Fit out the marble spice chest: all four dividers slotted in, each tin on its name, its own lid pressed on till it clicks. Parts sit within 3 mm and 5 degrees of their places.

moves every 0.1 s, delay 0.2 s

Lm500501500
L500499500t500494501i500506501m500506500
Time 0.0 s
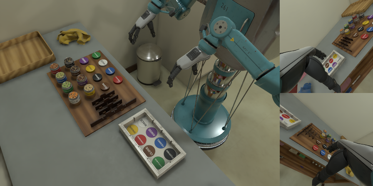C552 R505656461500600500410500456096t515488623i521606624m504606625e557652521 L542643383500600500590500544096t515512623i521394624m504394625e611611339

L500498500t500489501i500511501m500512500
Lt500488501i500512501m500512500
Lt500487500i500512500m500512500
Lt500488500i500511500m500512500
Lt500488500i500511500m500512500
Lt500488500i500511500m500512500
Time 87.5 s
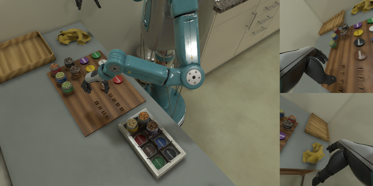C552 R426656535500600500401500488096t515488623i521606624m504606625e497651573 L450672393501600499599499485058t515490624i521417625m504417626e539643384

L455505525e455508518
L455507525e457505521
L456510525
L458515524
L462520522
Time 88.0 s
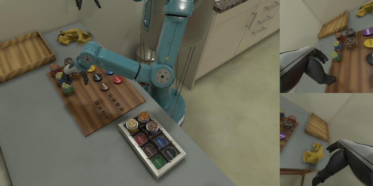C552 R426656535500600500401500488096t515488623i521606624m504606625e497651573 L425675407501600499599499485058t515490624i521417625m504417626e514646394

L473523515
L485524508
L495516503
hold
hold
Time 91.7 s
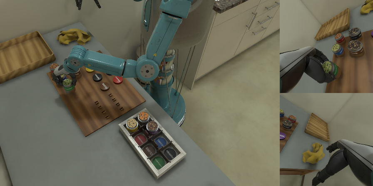C552 R426656536500600500401500488096t515488623i521606624m504606625e497651573 L417681409500600500599500484043t515483624i521425625m504424625e511646396

L540489467
L541493466
L541495466e541491481
L540496466e541490485
L540498466
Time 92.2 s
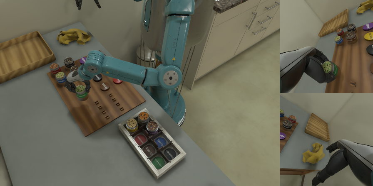C552 R426656535500600500401500488096t515488623i521606624m504606625e497651573 L441675389500600500599500484043t515483624i521425625m504424625e532642383

L540499466
L540500466
L540500466
L540500466
L541500467
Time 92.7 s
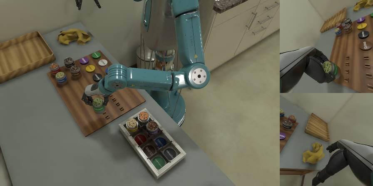C552 R426656535500600500401500488096t515488623i521606624m504606625e497651573 L461675373500600501599500484043t515483624i521425625m504424625e554635378

L541501467
L540501466
L540500466
L540500467
L540500467
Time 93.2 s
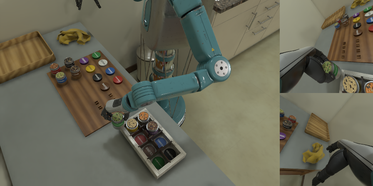C552 R426656535500600500401500488096t515488623i521606624m504606625e497651573 L483675354500600501599501484043t515483624i521425625m504424625e569629380

L540500467499499500500
L540500467
L540500466
L541500466500500499500
L539500468
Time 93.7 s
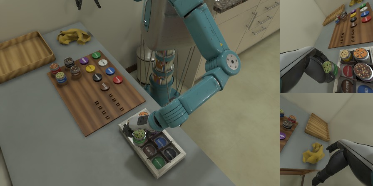C552 R426656535500600500401500488096t515488623i521606624m504606625e497651573 L505675336499600500599501485043t515483624i521425625m504424625e575626382

L532500473
L524500480
L513500489
hold
Lt500481497
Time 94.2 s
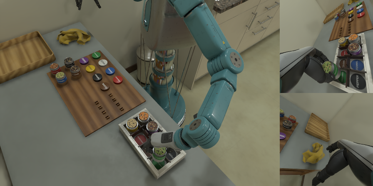C552 R426656535500600500401500488096t515488623i521606624m504606625e497651573 L520675323499600500599501484043t515483624i521425625m504424625e575622379

L500500500
L500501500
L500507500501500499500
L499515500502500499500
L499522500
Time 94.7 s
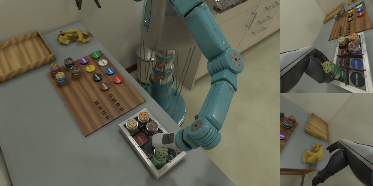C552 R426656535500600500401500488096t515488623i521606624m504606625e497651573 L520677323501600501599500484044t514483625i521425625m504424625e574622378

L500526500
L501527500
L500524500
L500517500
L500510500
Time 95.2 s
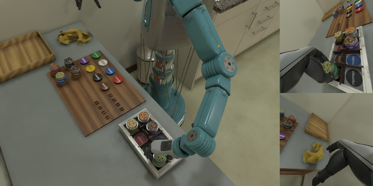C552 R426656535500600500401500488096t515488623i521606624m504606625e497651573 L520689323501600502599500485044t514483625i521425625m504424625e569627378

L500504500
L500501500
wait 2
Lt501490498i500506499m500504499
L500500500t499500500i500501500m500501500
L500499500t500501500i500499500m500499500
Lt500501500i500498500m500498500
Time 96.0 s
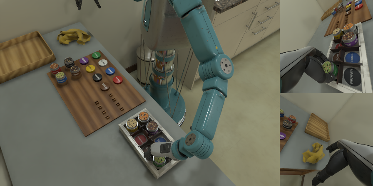C552 R426656535500600500401500488096t515488623i521606624m504606625e497651573 L520692323501600502599500485045t514485624i521425625m504424625e568628378

Lt500501500i500498500m500497500
Lt500502500i500497500m500497500
Lt500503500
Lt500502500
Lt501500500i500499500
Lt501499500
hold
Lt501499500
hold
L500493500t501502500i500497500m501497500
L500479500t500502500
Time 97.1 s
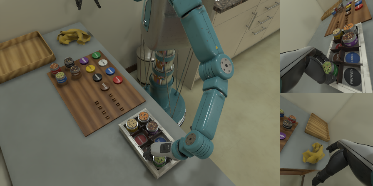C552 R426656535500600500401500488096t515488623i521606624m504606625e497651573 L520692323501600502599500485052t515487625i521420625m504420625e568628378

L497471504
L490472512m500499500
L481478522
L472484532
L467490538
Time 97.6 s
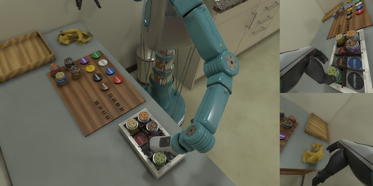C552 R426656535500600500401500488096t515488623i521606624m504606625e497651573 L517680326501600501599499485056t515489625i521418625m504417625e574625381

L465493540
L464495540
L464497540
L464498540
L465499540
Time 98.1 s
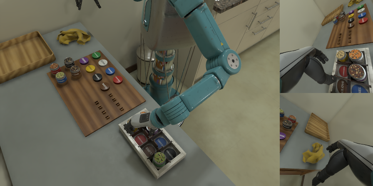C552 R426656535500600500401500488096t515488623i521606624m504606625e497651573 L497675349501600501599499485057t515489625i521418625m504417625e576629385

L465499540
L465499540
L465500540
L464500540
L464500540
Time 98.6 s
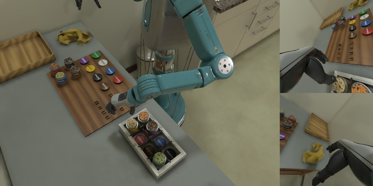C552 R426656535500600500401500488096t515488623i521606624m504606625e497651573 L479675369501600501599499485057t515489625i521418625m504417625e568634385

L465500540
L465499540499500501500
L465500540
L465500540
L465500540
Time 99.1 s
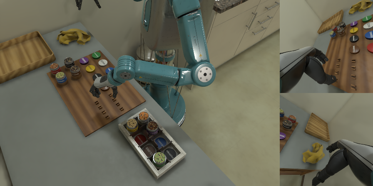C552 R426656535500600500401500488096t515488623i521606624m504606625e497651573 L460675391501600500599499485057t515489625i521418625m504417625e551642385

L465500540e458517519
L465500540e458516523
L465501541e459512525
L465503540e461509526
L465504540e462506528
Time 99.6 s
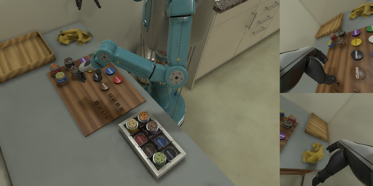C552 R426656535500600500401500488096t515488623i521606624m504606625e497651573 L441675413501600500599499485057t515489625i521418625m504417625e529650395

L465505540e464504529
L465508540
L466512539
L472516532500501501500
L481519522e485496509
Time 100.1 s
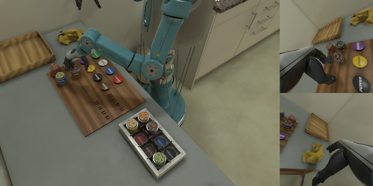C552 R426656535500600500401500488096t515488623i521606624m504606625e497651573 L420679437501600500599499485057t515489625i521418625m504417625e509651411

L491516512e492496499
L497509503
hold
hold
hold
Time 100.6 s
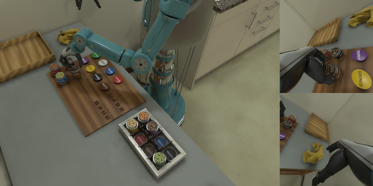C552 R426656535500600500401500488096t515488623i521606624m504606625e497651573 L414686444500600500599500484057t515489625i521418625m504417625e504650414

hold
L500505499
L499510499499499500500
L499514500
L499514500500500500500
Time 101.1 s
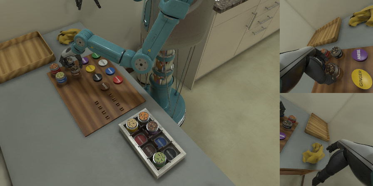C552 R426656535500600500401500488096t515488623i521606624m504606625e497651573 L414688443500600500599500485057t515489625i521418625m504417625e505650414

L500511500
L501508500
hold
L500501500
hold
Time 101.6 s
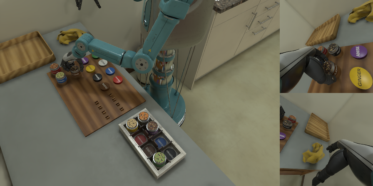C552 R426656535500600500401500488096t515488623i521606624m504606625e497651573 L414693443500600500599500485057t515489625i521418625m504417625e506651415

hold
Lt500495500i500505500m500505500
hold
Lt500495500i500505500m500505500
Lt500496500i500505500m500505500
Lt500496500i500502500m500505500
Lt500498500m500501500
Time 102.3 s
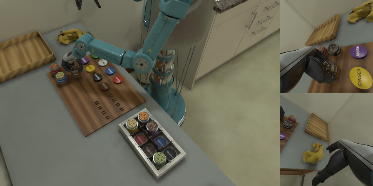C552 R426656535500600500401500488096t515488623i521606624m504606625e497651573 L414693443500600500599500485046t515485625i521423625m504423626e506651415

Lt501490499i500505499m500502499
Lt501483497i500510498m500504498
Lt501481496i500511498m500506498
Lt501481496i499513498m500508498
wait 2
L503487496
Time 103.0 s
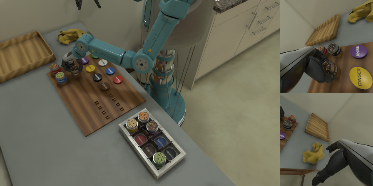C552 R426656535500600500401500488096t515488623i521606624m504606625e497651573 L414693443500600500599500485044t515483624i521424625m504424625e506651415

L508473491
L517469481
L525472472
L531478466
L534484463
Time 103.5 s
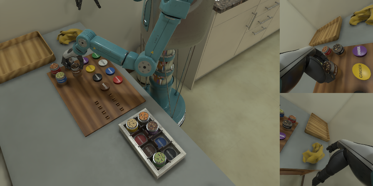C552 R426656536500600500401500488096t515488623i521606624m504606625e497651573 L421681436500600500599500485043t515483624i521425625m504424625e510651407

L535489461
L535492461
L535495460
L536497460
L536498460
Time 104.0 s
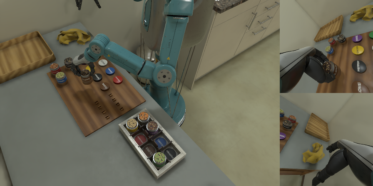C552 R426656535500600500401500488096t515488623i521606624m504606625e497651573 L440675415500600500599500484043t515483624i521425625m504424625e530647390

L535499461
L535499461
L535500461
L535500461e540479493
L535500461e538481498
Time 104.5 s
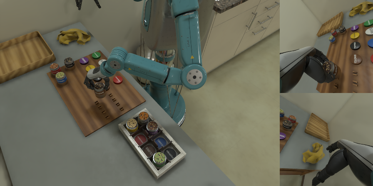C552 R426656535500600500401500488096t515488623i521606624m504606625e497651573 L459674393500600500599500484043t515483624i521425625m504424625e553635378

L536500460e535481500
L536501460
L535501461
L535500461
L535500461
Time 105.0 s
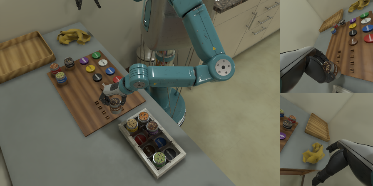C552 R426656535500600500401500488096t515488623i521606624m504606625e497651573 L480675370500600500599500484043t515483624i521425625m504424625e572625379

L536500461
L536500460
L535500460
L535500461
L534500463
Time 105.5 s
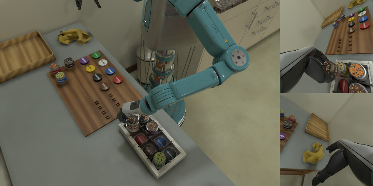C552 R426656535500600500401500488096t515488623i521606624m504606625e497651573 L500674348500600500599500484043t515483624i521425625m504424625e580621382

L529500468
L521500476
L511500487
hold
hold
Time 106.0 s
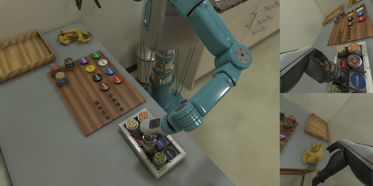C552 R426656535500600500401500488096t515488623i521606624m504606625e497651573 L511675335500600500599500484043t515483624i521425625m504424625e581619381

hold
L500508500501500500500
L500516500
L499523500
L500527501
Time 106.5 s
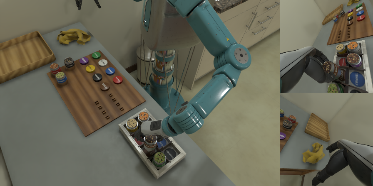C552 R426656535500600500401500488096t515488623i521606624m504606625e497651573 L511679335500600501599500484043t515483624i521425625m504424625e580620381

L500527501t500481497
L500524500
L500517500
L500510500
L500504500
